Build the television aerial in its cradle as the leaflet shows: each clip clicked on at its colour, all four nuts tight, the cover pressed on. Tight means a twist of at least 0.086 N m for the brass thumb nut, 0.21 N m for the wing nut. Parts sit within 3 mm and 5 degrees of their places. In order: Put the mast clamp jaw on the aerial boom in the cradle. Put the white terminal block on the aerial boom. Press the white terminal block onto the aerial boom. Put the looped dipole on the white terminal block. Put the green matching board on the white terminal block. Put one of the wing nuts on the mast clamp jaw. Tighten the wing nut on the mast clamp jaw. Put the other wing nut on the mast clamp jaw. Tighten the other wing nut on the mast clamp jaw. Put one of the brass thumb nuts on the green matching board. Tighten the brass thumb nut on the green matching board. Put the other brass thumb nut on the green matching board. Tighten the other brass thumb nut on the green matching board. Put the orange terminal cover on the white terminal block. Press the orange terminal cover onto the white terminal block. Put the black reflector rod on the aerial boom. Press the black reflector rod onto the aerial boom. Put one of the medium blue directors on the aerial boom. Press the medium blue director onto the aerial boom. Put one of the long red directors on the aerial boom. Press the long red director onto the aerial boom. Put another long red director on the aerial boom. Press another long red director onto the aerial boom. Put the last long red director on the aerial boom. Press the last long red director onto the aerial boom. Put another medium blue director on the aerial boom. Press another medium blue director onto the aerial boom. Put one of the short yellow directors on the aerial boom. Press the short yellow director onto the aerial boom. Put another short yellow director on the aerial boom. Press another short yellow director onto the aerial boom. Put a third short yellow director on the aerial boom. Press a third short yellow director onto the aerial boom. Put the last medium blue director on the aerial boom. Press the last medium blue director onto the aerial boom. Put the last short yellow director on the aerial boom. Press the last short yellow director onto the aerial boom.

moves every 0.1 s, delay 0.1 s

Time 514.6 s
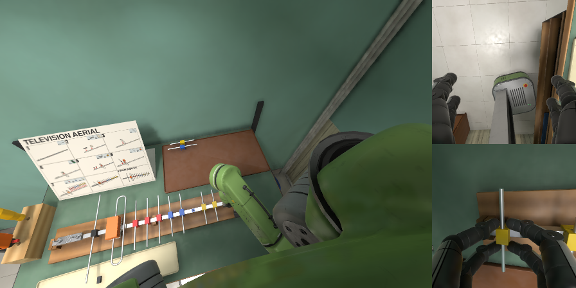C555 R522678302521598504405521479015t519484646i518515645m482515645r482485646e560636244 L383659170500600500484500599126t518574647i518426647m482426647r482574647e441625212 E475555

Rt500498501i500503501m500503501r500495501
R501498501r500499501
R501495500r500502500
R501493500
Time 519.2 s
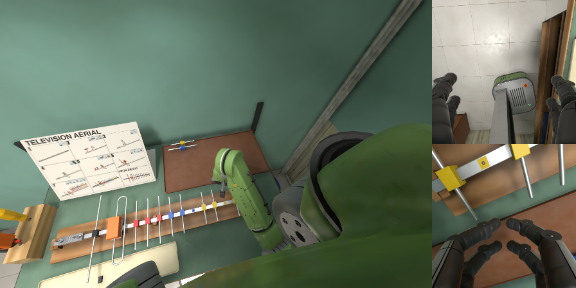C556 R506674328496598520403491523008t519488647i518512647m482512646r482488646e546645259 L383661170500600500484500599126t518574647i518426647m482426647r482574647e441626212 E475555

R468503546497528506500
R468504545498529505500
R468503546498529505500
R468504546498529506500
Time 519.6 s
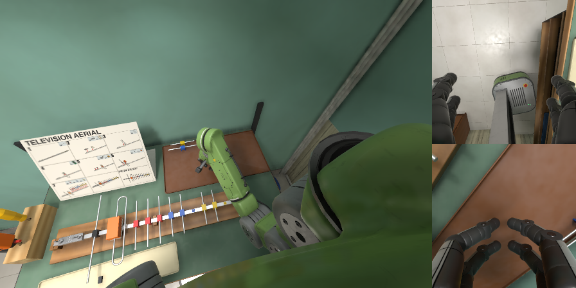C556 R492676347497598517422487561009t519487647i518513647m482513647r482487647e532644280 L383661170500600500484500599126t518574647i518426647m482426647r482574647e441626212 E475555

R468504546498528506500
R469504545498528505500
R471504542499527504500
R474504537499524504500
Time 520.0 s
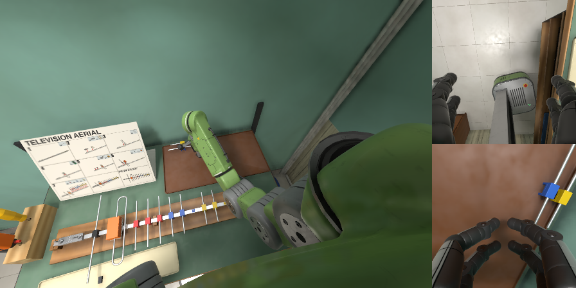C556 R478678366498599514455487588009t519487647i518513647m482513647r482487647e519636298 L383661170500600500484500599126t518574647i518426647m482426647r482574647e442626212 E475555

R481506527500518504500
R488507517500511503500
R495505507501505502500
hold
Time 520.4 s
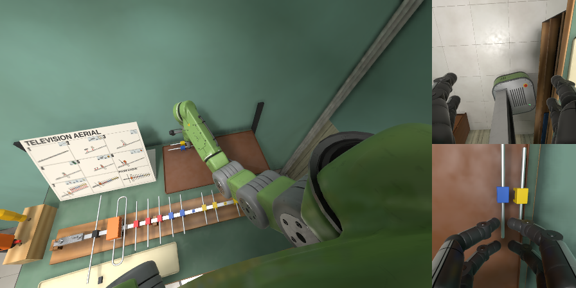C556 R470680376498599513477487596009t519487647i518513647m482513647r482487647e515631305 L383661170500600500484500599126t518574647i518426647m482426647r482574647e442626211 E475555

hold
hold
R500502498498500500500t500499500i500501500m500501500r500499500e498505504
R498504497496500500500
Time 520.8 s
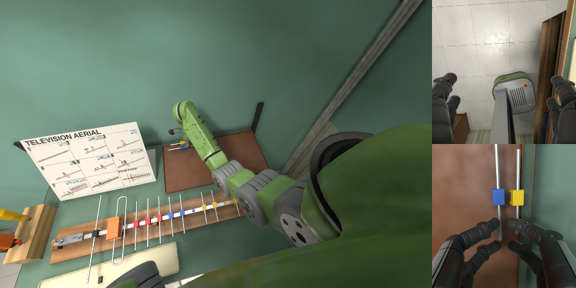C556 R470680376497599513477486596009t519487647i518513647m482513647r482487647e514632305 L383661170500600500484500599126t518574647i518426647m482426647r482574647e441626212 E475555

R497508497495500499500
R498510498496500500500i500501500r500499500
R500513498
R501511498
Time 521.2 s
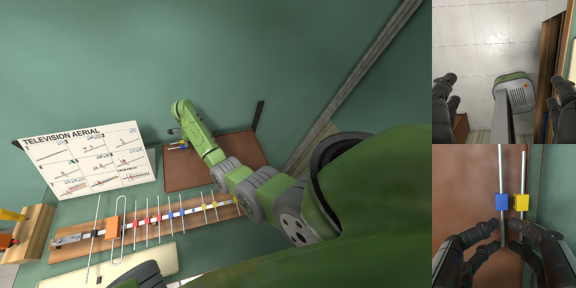C556 R469683375498600507477492597011t519487647i518514647m482514647r482486647e513630307 L383659170500600500484500599126t518574647i518426647m482426647r482574647e442624211 E475555

R501506499500500500500
R501502499
hold
hold
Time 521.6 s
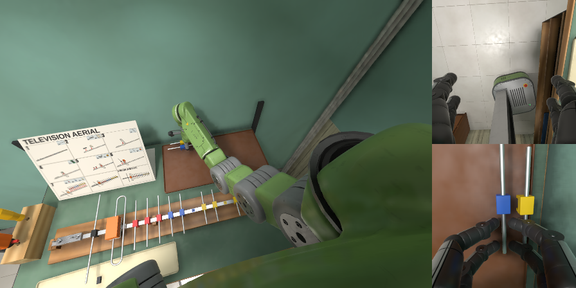C556 R469685375498600507477493597011t519487647i518514647m482514647r482486647e513630307 L383659170500600500484500599126t518574647i518426647m482426647r482574647e441624211 E475555

Rt500503500i500497500m500497500r500503500
Rt500506500i500495500m500495500r500505500
Ri500495500r500505500
R501498500t500506500i500495500m500495500r500505500
Rt500501500i500499500m500497500r500506500
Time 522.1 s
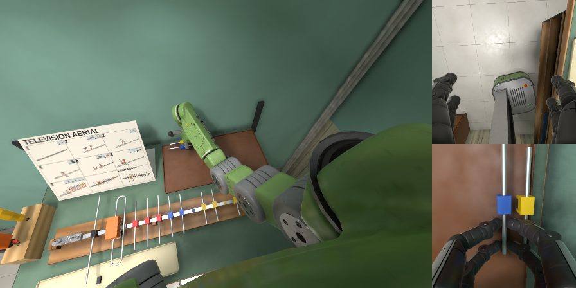C556 R469685375498600507477493597004t519491647i518511647m482510647r482490647e513630307 L383659170500600500484500599126t518574647i518426647m482426647r482574647e441624211 E475555

Rt500505497i500493497m500494497r500506497
Rt500509495i500486493m500488494r500512494
Rt500513494i500482491m500482491r500516491
Rm500483492
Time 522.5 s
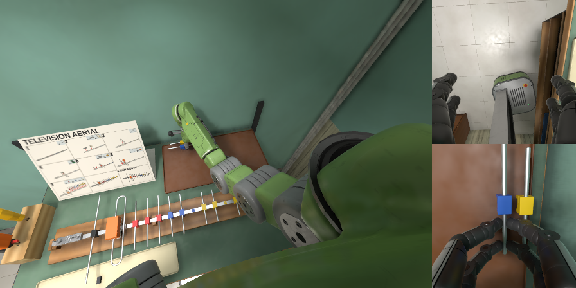C556 R469685375498600507477493597001t519492646i518510647m482509646r482492646e513630307 L383659170500600500484500599126t518574647i518426647m482426647r482574647e441624211 E475555

hold
Rt500511495
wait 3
R502493493500496500500
R503487485499491500500
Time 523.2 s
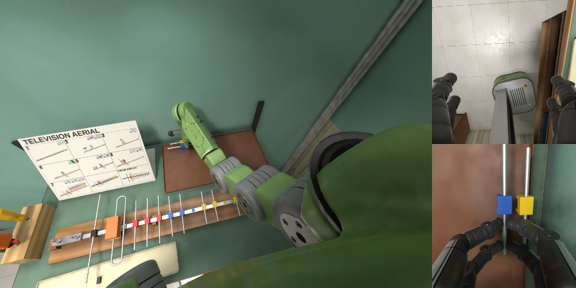C556 R469685375498600507477493597001t519493647i518510646m482509646r482492646e513630306 L383659170500600500484500599126t518574647i518426647m482426647r482574647e441624211 E475555

R505485471499482500500
R506486458499474500500
R507487448499468501500
R508488444499465501500
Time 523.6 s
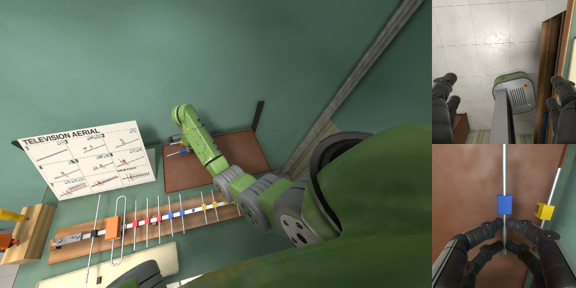C556 R470679361496600506449493586001t519493647i518510646m482509646r482492646e519637296 L383659170500600500484500599126t518574647i518426647m482426647r482574647e441624211 E475555

R508490443499464501500
R507491444499464501500
R507490444499464501500
R507490444499464501500
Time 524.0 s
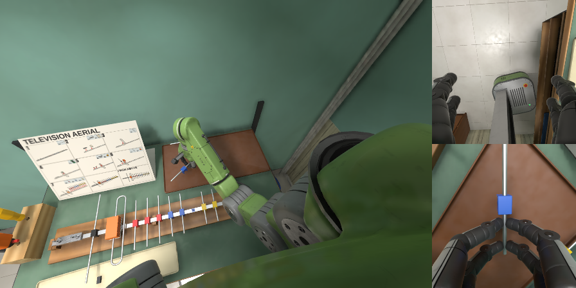C556 R473674338491600503414491550001t519493647i518510646m482509646r482492646e527642281 L383659170500600500484500599126t518574647i518426647m482426647r482574647e441624212 E475555

R507490443500464501500
R508491444500465502500
R508494446500467503500
R507498452501470503500
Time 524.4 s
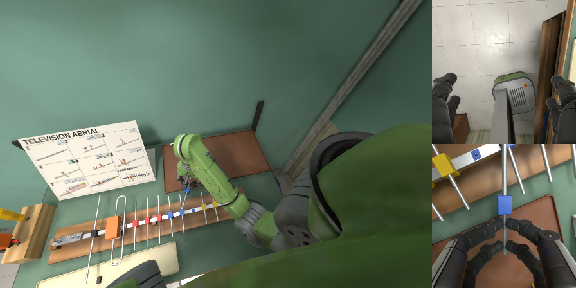C556 R476670315488599499401488501001t519493647i518510646m482509646r482492646e537641268 L383659170500600500484500599126t518574647i518426647m482426647r482574647e441625212 E475555

R504505467500478502500
R503511482499488500500
R501509493499495500500
hold
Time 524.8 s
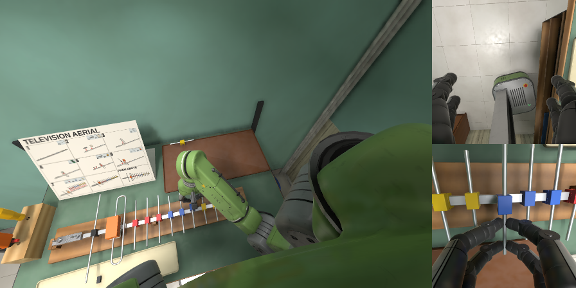C555 R477672303487599496404486475001t519493647i518510646m482509646r482492646e542643264 L383659170500600500484500599126t518574647i518426647m482426647r482574647e441625212 E475555

hold
hold
hold
R502502500500500499500
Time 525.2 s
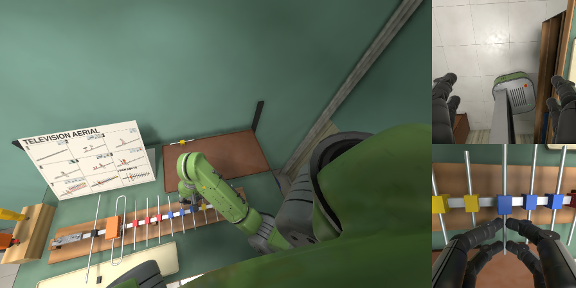C556 R477673302486599496404486474001t519493647i518510646m482509646r482492646e542643264 L383659170500600500484500599126t518574647i518426647m482426647r482574647e441625212 E475555

R502504501
R501505501500500499500
R500504501
R501504500e502499499
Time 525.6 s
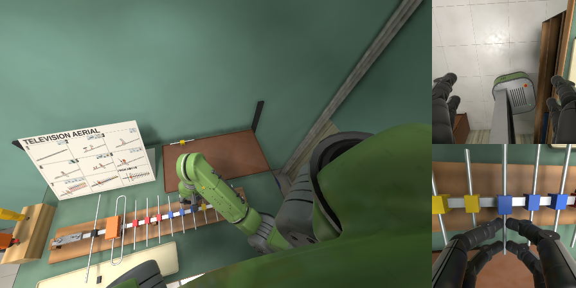C556 R477674303488599496404487474001t519493647i518510646m482509646r482492646e542643264 L383659170500600500484500599126t518574647i518426647m482426647r482574647e441625212 E475555

R501503500e502498498
R501502500
R501502500r500514493
R501503500
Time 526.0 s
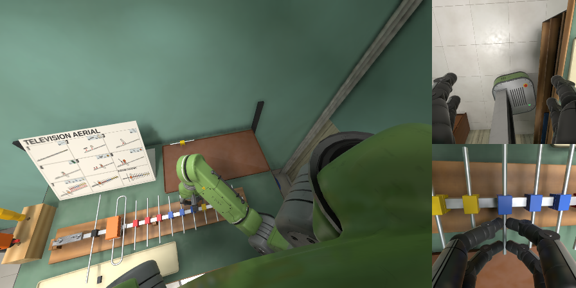C555 R477676303488599496404487474001t519493647i518510646m482509646r482492646e543643264 L383660170500600500484500599126t518574647i518426647m482426647r482574647e441625212 E475555

R501505500
R501505500
R501504500
hold
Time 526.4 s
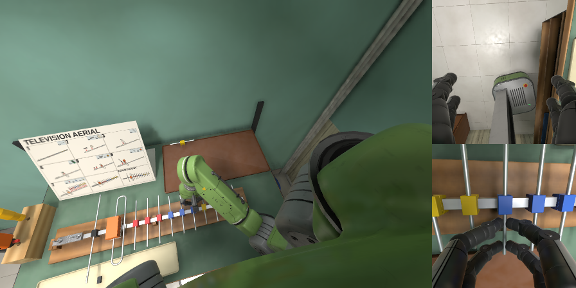C556 R477678303488599496404487474001t519493647i518510646m482508646r482492646e543644263 L383660170500600500484500599126t518574647i518426647m482426647r482574647e441625212 E475555

hold
hold
Rt500505498i500491497m500492497r500508497
Rt500499500i500499500m500499500r500501500
Ri500501500m500501500r500499500
